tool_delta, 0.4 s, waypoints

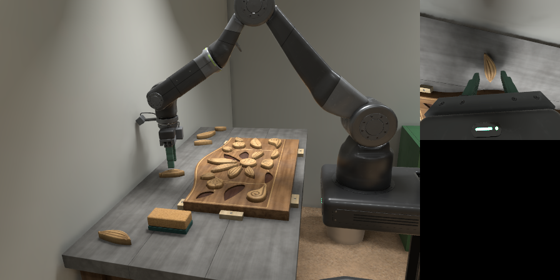R -153 405 1017, 0 100 0, 1 0 100, 48. Base. Camera 1259, -2 32 95, 100 7 0

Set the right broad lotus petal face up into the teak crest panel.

R500501531500500499500 B500500500
